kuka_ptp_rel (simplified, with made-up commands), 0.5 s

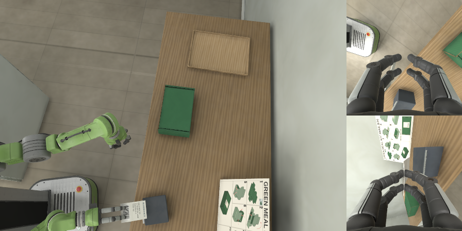R joints -29 -31 41 92 -36 -45 -121, 574 -59 969, 97 2 -24, -24 0 -97, 0, tips 18 -5 145, 18 5 145, -18 4 146, -18 -7 146. L joints 7 10 65 38 58 -145 -108, 578 257 961, 2 1 -100, 93 36 2, 12, tips 19 14 147, 18 -14 147, -18 -13 147, -18 14 147. Torso joints 715. Base. Camera 777 -47 2089, 5 33 -94, 99 -12 1

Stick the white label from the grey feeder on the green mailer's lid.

R: PTP_REL {A1 0.13, A2 -0.21, A3 0.03, A4 0.19, A5 0.07, A6 0.14, A7 -0.10}
L: PTP_REL {A1 -0.14, A2 -0.24, A3 0.30, A4 0.05, A5 0.05, A6 -0.15, A7 0.22}
L: GRIP(12.5)
SET_base({forward 42.8, left 86.1, turn_left -2.60})
